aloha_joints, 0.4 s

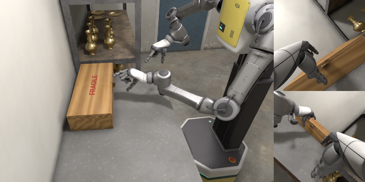R joints 30 57 -77 141 -11 -78 84, 464 -151 128, 24 5 -97, 95 20 24, 73, tips 9 -9 133, 16 112 134, 7 47 80, -11 43 72. L joints 19 18 -44 89 -58 -34 85, 687 37 120, 74 -17 -65, -64 14 -76, 66, tips 10 5 134, 16 -107 136, 7 -47 80, -11 -43 71. Torso joints 789. Base. Camera 710 924 742, -9 -78 -61, -99 12 0
[0.332, 0.311, -0.760, 1.559, -1.004, -0.591, 1.478, 0.63, 0.010, 0.005, 0.134, 0.016, -0.107, 0.136, 0.007, -0.047, 0.080, -0.011, -0.043, 0.071, 0.528, 0.990, -1.341, 2.465, -0.194, -1.368, 1.460, 0.70, 0.009, -0.009, 0.133, 0.016, 0.112, 0.134, 0.007, 0.047, 0.080, -0.011, 0.043, 0.072, 0.789, 0.000, 0.000, 0.000]

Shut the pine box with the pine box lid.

[0.338, 0.462, -0.834, 1.880, -0.576, -0.857, 1.167, 0.71, 0.009, 0.009, 0.133, 0.016, -0.112, 0.135, 0.007, -0.047, 0.079, -0.011, -0.044, 0.071, 0.528, 0.990, -1.341, 2.463, -0.194, -1.368, 1.460, 0.70, 0.009, -0.010, 0.133, 0.016, 0.112, 0.135, 0.007, 0.046, 0.080, -0.011, 0.044, 0.071, 0.789, 0.000, 0.000, 0.000]
